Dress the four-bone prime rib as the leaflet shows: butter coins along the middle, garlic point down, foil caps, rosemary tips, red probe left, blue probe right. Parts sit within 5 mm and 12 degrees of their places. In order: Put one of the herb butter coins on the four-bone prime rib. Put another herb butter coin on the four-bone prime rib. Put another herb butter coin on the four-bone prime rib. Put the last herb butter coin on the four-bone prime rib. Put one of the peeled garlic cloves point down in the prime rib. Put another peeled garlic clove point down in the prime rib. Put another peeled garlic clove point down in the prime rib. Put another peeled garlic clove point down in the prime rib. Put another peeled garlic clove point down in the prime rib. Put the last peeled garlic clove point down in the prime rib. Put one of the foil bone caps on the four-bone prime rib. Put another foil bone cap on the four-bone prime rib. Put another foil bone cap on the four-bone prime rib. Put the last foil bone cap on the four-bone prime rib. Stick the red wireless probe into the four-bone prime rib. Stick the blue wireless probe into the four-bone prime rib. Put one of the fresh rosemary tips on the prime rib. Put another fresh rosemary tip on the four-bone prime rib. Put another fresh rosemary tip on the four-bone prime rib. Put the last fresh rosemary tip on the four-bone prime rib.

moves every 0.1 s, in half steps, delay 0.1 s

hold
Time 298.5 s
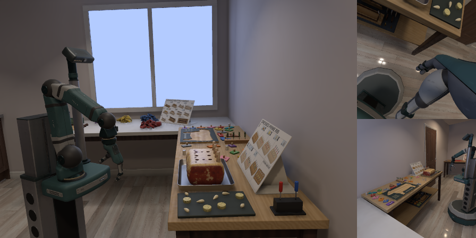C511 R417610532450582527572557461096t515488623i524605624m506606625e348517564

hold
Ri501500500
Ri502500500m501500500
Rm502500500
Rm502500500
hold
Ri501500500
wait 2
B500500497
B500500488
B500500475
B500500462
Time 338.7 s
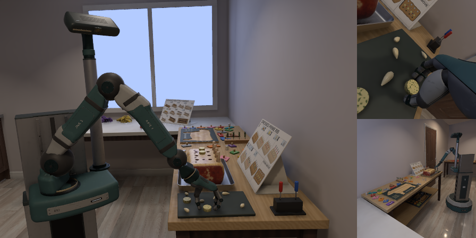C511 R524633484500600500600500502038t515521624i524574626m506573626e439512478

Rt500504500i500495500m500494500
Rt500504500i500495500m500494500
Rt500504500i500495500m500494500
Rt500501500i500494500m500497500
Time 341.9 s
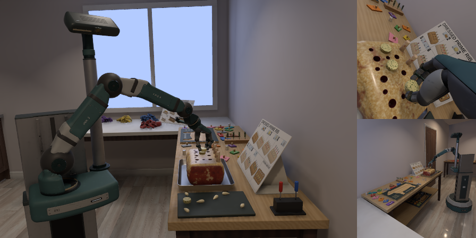C511 R529598562500600499587500550025t515526624i524566625m506566625e434513504

R498522513
hold
R499502501
hold
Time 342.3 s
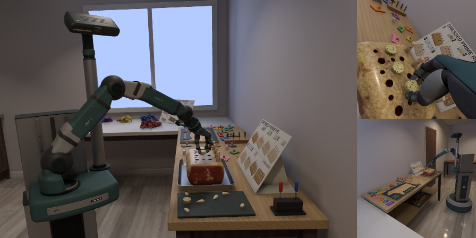C511 R529601564500600500587500550025t515526624i524566625m506566625e435514505

hold
R500508500
R500518500
R500524500
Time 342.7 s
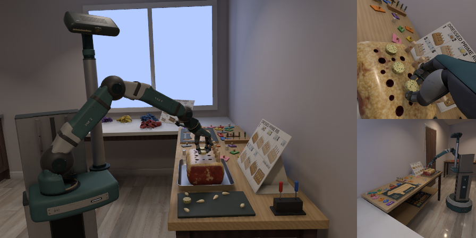C511 R529603564500600500587500550025t515526624i524566625m506566625e436515506

R499524499
R499516499
R500510500t500510498i500495499m500495498
R500504500t500503500i500498500m500498500
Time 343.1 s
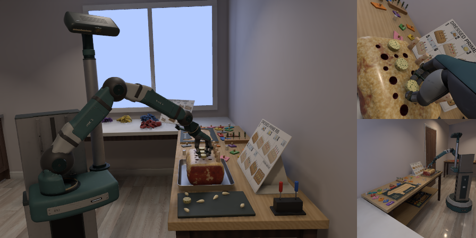C511 R529607564500600500587500550025t515526624i524566625m506566625e437516506

Rt500499500i500501500m500501500
Rt500497500i500504500m500503500
Rt500495500i500505500m500505500
Rt500493500i500508500m500509500
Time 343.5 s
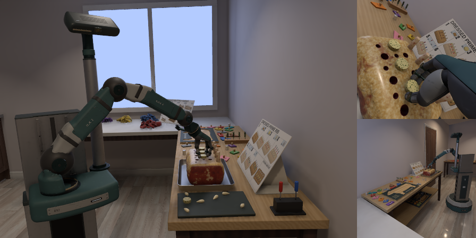C511 R529607564500600500587500550032t515523624i524570625m506569626e437516506

Rt500496500i500505500
Rm500504500
hold
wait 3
R500488500
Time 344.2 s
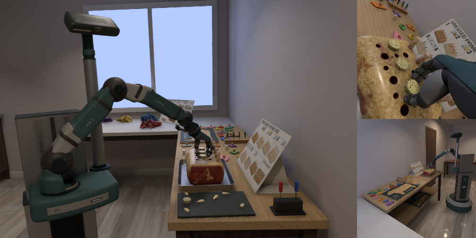C511 R529607564500600500587500550041t515519624i524574625m506575626e437516506

R499476499
R494466487500502500500
R487466468500504500500
R476476441500506500500
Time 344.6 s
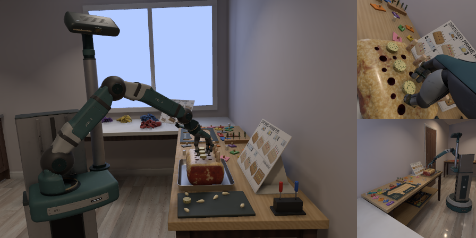C511 R528601562500600500587500549041t515519624i524574625m506575626e434513504

R466488418500510500500
R462496405499512501500
R461500403499514501500
R462504402499514501500
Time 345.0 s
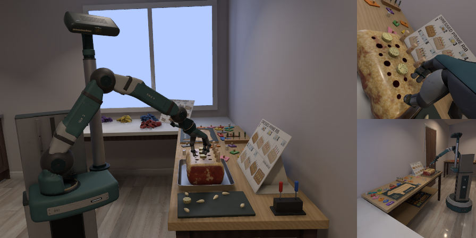C511 R521599545500600500590499543041t515519624i524574625m506575626e425504495

R462510402499514501500
R464522403499516501500
R466534406499516501500
R469546412499514501500
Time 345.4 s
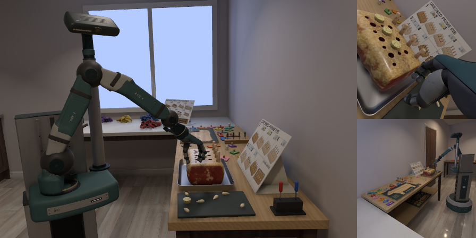C511 R514602527500600500594500534041t515519624i524574625m506575626e419500489

R469556418499514501500
R470566422500514500500
R474566427500514500500
R479554441499512501500
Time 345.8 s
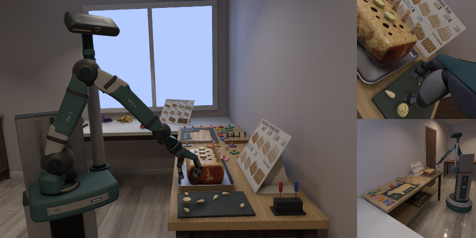C511 R506615508500600500598500522041t515519624i524574625m506575626e419500484

R486538458499508501500
R494520478
R498506491
hold
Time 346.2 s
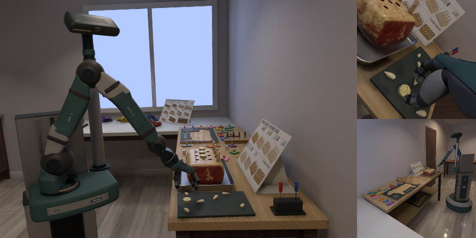C511 R504622501500600500599500517041t515519624i524574625m506575626e422501483

hold
R501514499
R504530499
R506542500
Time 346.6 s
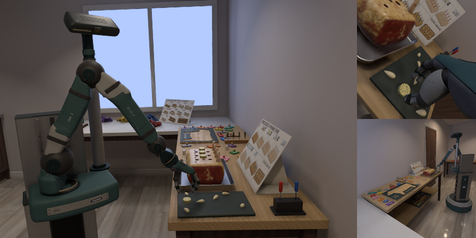C511 R504624501500600500599501517041t515519624i524574625m506575626e424502483

R503544500
R503532500
R501518499
R500508500
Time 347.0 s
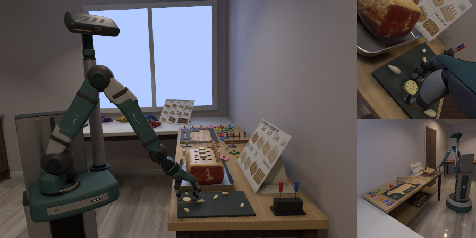C511 R505632501499600500599501517041t515519624i524574625m506575626e430505484

hold
hold
Rt500506500i500495500m500494500
hold
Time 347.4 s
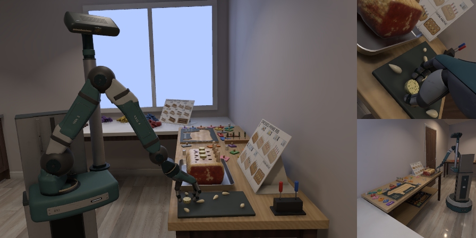C511 R505633501500600500599500517040t515520624i524574625m506574626e430506484

Ri500495500m500494500
Rt500505500i500495500m500494500
Rt500504500i500495500m500494500
Rt500499500i500495500m500499499
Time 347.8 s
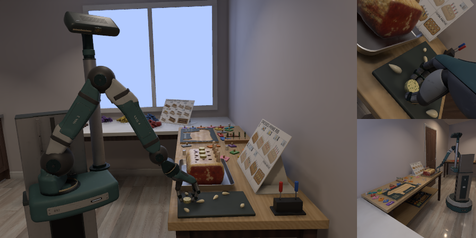C511 R505633501500600500599500517029t515524625i524568626m506568626e430506484

Rt500504499i499499499m500498498
Rt501510498i499498499m500496498
Rt501515496i499496498m500494498
hold
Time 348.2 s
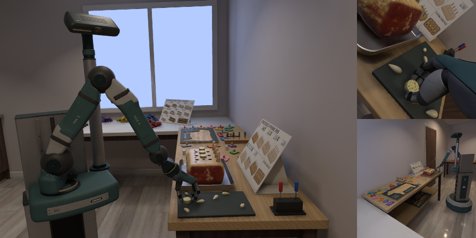C511 R505633501500600500599500517027t515526624i524567625m506567625e430506484

Rt501513497i499494499m500493498
Ri499493499
Rt501511498
hold
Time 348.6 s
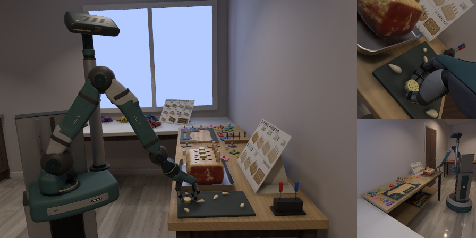C511 R505633501500600500599500517025t515527624i524566625m506566625e430506484

hold
R500486500
R501470501
R505452512501498499500
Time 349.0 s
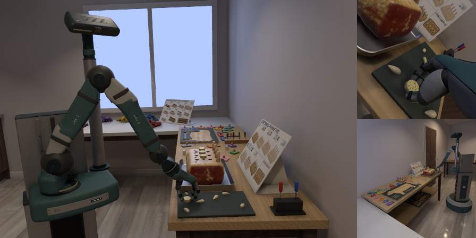C511 R505630501500600500599500517025t515526624i524566625m506566625e428504484

R512440525500496500500
R519428539500492500500
R525422548500490500500
R527422557500490500500
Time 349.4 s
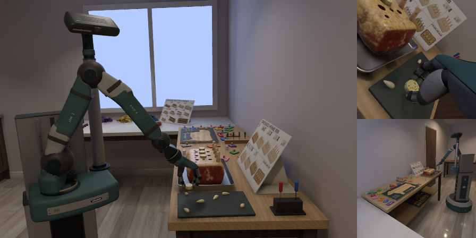C511 R509615508500600500598500522025t515526624i524566625m506566625e420500485

R528426561500488500500i499495498
R533440570500488500500
R537456580500488500500t500513497
R541476587500486500500
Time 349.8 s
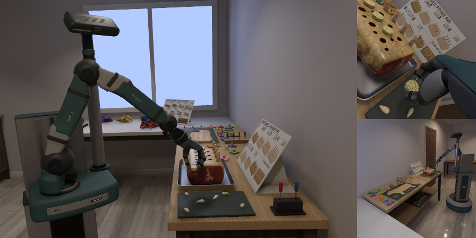C511 R516602523500600500595500531025t515526624i523566625m506566625e420500488

R542492591500486500500
R544500593501488499500
R541500590501488499500
R532500571501490499500
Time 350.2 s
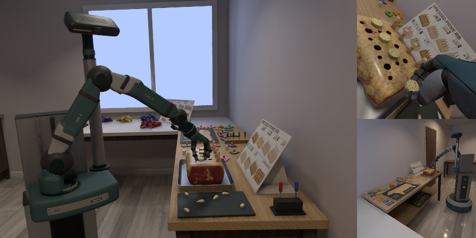C511 R525601542499600500592501540025t515526624i523566625m506566625e429507496

R523500549501494499500
R510500526
hold
hold
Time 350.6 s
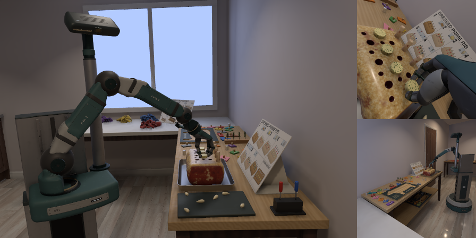C511 R528601549500600500590500543025t515526624i523566625m506566625e432510499

hold
R500510500
R500520500
R500524500
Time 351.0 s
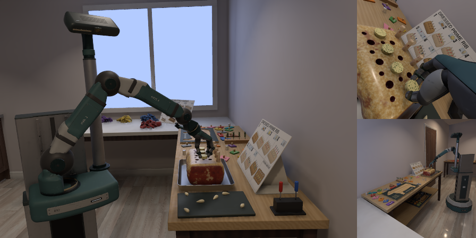C511 R528603549500600500590500543025t515526624i523566625m506566625e433510499

R500524500
R500518500
R500508500t500509498i500496500m500496499
Rt500503500i500499500m500499500
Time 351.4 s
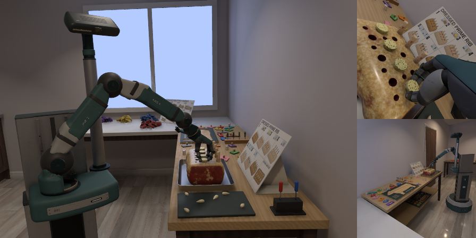C511 R528607549500600500590500543025t515526624i524566625m506566625e434511500

Rt500499500i500501500m500501500
Rt500497500i500503500m500503500
Rt500495500i500505500m500505500
Rt500493500i500508500m500508500
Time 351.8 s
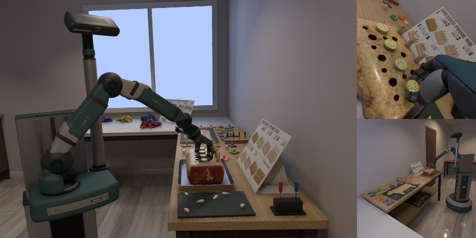C511 R528607549500600500590500543032t515523625i524569625m507569626e434511500

Rt500495500i500505500m500506500
hold
hold
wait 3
R500492500
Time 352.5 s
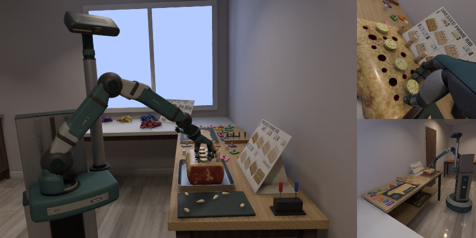C511 R528607549500600500590500543042t515519625i524575625m507575626e434511500

R500484500
R500480500
R499478499m500499500
R499486499
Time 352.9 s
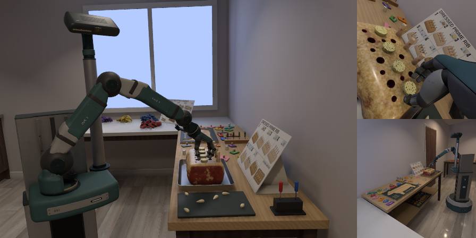C511 R528603549500600500590500543042t515518625i524575625m507575626e433511499

hold
hold
Rt501501500i500501500
Rt516506500i501511500m500505501
Rt541527492i502532496m500526503
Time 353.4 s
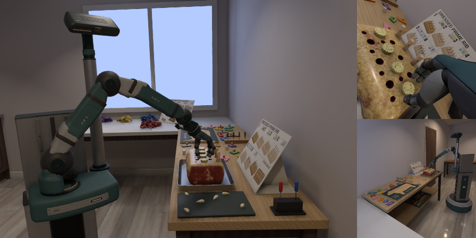C511 R528602549500600500590500543042t518519625i524577625m507575626e432510499

Rt552549477i502554483m499549497
Rt537564461i502552477m498564482
Rt506563455i501537477m498554473
Rt489542468
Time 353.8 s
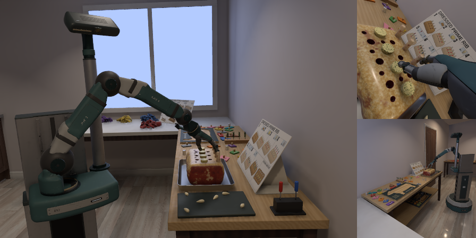C511 R528602548500600500591500543041t572582590i525634606m505640614e433510499

Rt488520485i501503497m499508493
Rt491505499i501495504m500490509
Rt494494510i501486512m500445524
Rt488486516i501482514m501402499
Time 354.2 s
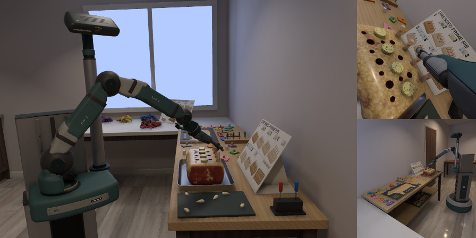C511 R529602549500600500591500542020t558601578i526636604m505635617e432510499

Rt480480516i503479515m501404457
Rt480485510i502486509m500442441
Rt484491504i502491505
Rt493496501i500492503
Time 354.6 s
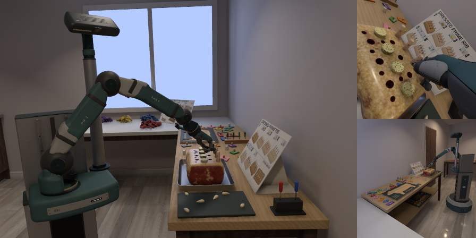C511 R528602549500600500590500543000t535582594i529615619m506540571e432510499

Rt498497500m500500493
R497500497t500497501m500501495
R482500484t500497500
R465498467499502501500
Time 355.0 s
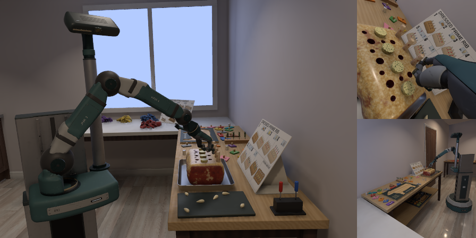C511 R527602547500600500591500543000t533579595i528610621m506540564e431509498

R444496448500504503500
R430498434500506503500
R424500428498506504500
R424502428498508504500
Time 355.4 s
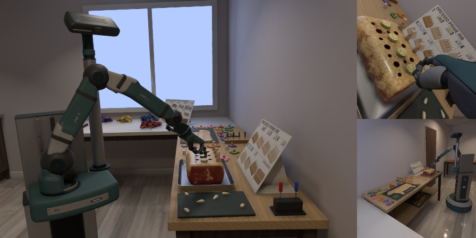C511 R513602534499600499592502539000t533578594i528610621m506541564e420501491

R427516431498508504500
R431532433498508504500
R439552439498508504500
R445568445498508504500
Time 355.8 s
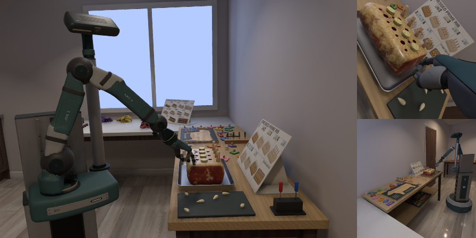C511 R498609521497600499594504533000t533578594i528610621m506541564e411497486

R449576449498506504500
R453576454498506504500
R462564461498506504500
R473550470
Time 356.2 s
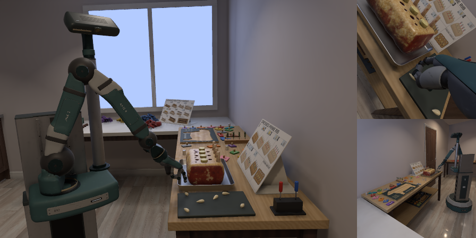C511 R488624511494600498596506528000t533578594i528610621m506541564e415498486

R485538484499502501500
R496530493
R500524497
R501518499
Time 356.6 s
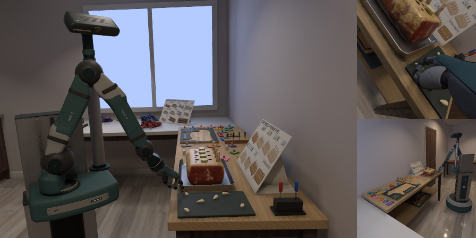C511 R486631509493600498596507527000t533578594i528610621m506541564e420501487

R504510502
R508502503
R511498506
R514500509
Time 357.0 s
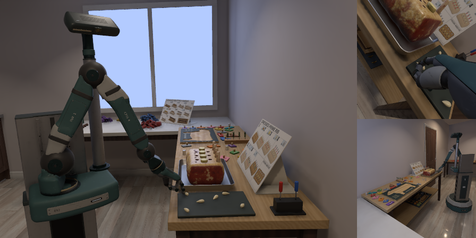C511 R488632510493600498596507527000t533578594i528610621m506541564e422502487

R515500508
R514500506
R515498505
R514500504
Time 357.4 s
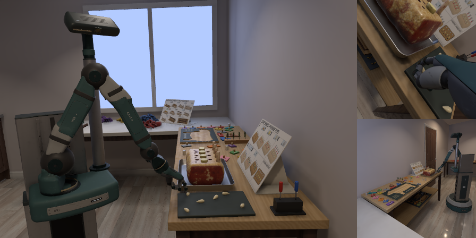C511 R491632511493600498596507528000t533578594i528610621m506541564e424503488

R510500502
hold
R496494501500498500500
R491490502
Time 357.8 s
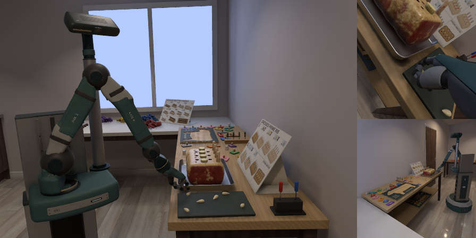C511 R492632512493600498596507528000t533578594i528610621m506541564e424503488

R494482503
R499474499
R505464485500504500500
R510458472500508500500
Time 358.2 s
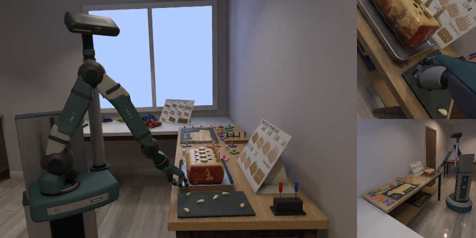C511 R492627511493600498596507527000t533578594i528610621m506541564e420500486

R512472465500510500500
R510490464500510500500
R508498476
hold
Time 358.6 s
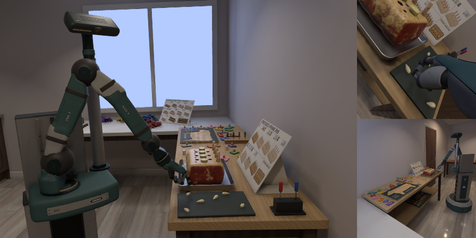C511 R494623505493600499597507521000t533578594i528610621m506541564e417499484

hold
R500500497
hold
hold
R491500481500504500500
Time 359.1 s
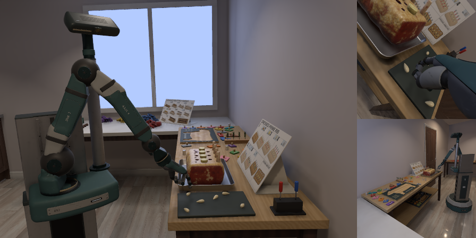C511 R494623504493600498597507521000t533578594i528610621m506541564e417499484

R483500461500510500500
R474500442500514500500
R470502428500518500500
R467510422500520500500
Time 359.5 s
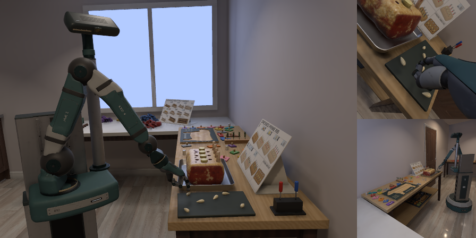C511 R490623495493600499599507513000t533578594i528610621m506541564e413497480

R468518423499520501500
R475520436499516501500
R481520452499512501500
R491522473
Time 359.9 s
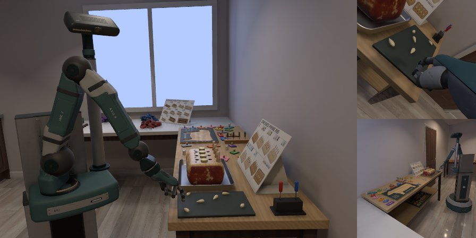C511 R484627481493600500600507500000t533578594i528610621m506541564e413497477

R496526487
R500524494
R500518497
R504510502
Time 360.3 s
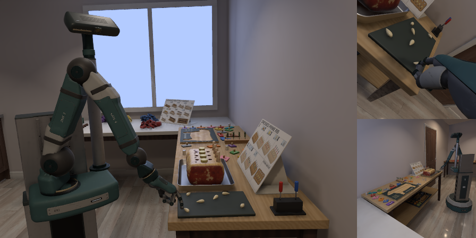C511 R483632479493600500600507499000t533578594i528610621m506541564e418499476

R508504503
R512500508500498500500
R514500512500496500500
R515500513
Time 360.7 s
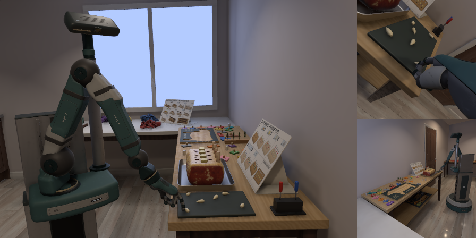C511 R485632480493600500600507500000t533578594i528610621m506541564e420500477

R517500509500498500500
R518500508
R518500505500498497500
R518500502
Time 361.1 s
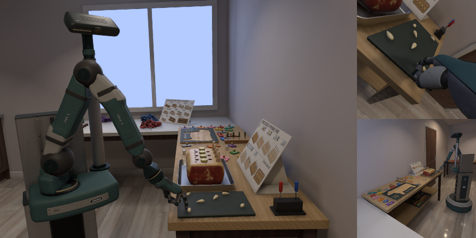C511 R489633482493600500600507501000t533578594i528610621m506541564e422501477

R518498499500500500500
R513498499
hold
R497496503
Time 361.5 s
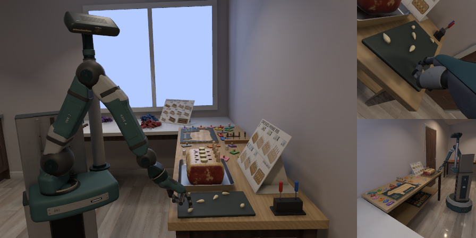C511 R492632482493600500600507501000t533578594i528610621m506541564e423501477

R496490504
R497482503
R499474499
R498464486500504500500
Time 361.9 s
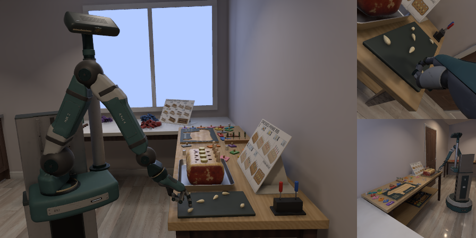C511 R492630483493600500600507502000t533578594i528610621m506541564e420500477

R497458470500508500500
R498470462500510500500
R499490460500510500500
R500500473
